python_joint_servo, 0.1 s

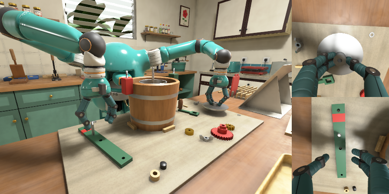R joints 129 58 -101 96 -72 75 122, 530 -136 94, -2 -2 -100, -47 88 -1, 56, tips 0 -37 146, 12 36 147, -12 36 147. L joints 113 108 -98 109 -79 74 39, 434 455 68, 1 0 -100, 96 28 1, 22, tips 0 20 145, 12 -19 147, -12 -18 146. Torso joints 386. Base. Camera 967 -124 296, -91 31 -28, 33 95 0
right.servo_j([2.255, 1.020, -1.758, 1.673, -1.249, 1.315, 2.123])
right.gripper.move(0.056)
right.move_thumb(0.000, -0.037, 0.146)
right.move_index(0.012, 0.036, 0.147)
right.move_middle(-0.012, 0.036, 0.147)
left.servo_j([1.976, 1.878, -1.707, 1.896, -1.374, 1.288, 0.679])
left.gripper.move(0.022)
left.move_thumb(0.000, 0.020, 0.145)
left.move_index(0.012, -0.019, 0.147)
left.move_middle(-0.012, -0.018, 0.146)
torso.move(0.386)
base.move(0.000, 0.000, 0.000)

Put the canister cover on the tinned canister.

left.servo_j([2.040, 1.905, -1.610, 1.875, -1.324, 1.450, 0.665])
left.gripper.move(0.007)
left.move_thumb(0.000, 0.006, 0.139)
left.move_index(0.012, -0.008, 0.143)
left.move_middle(-0.012, -0.008, 0.143)
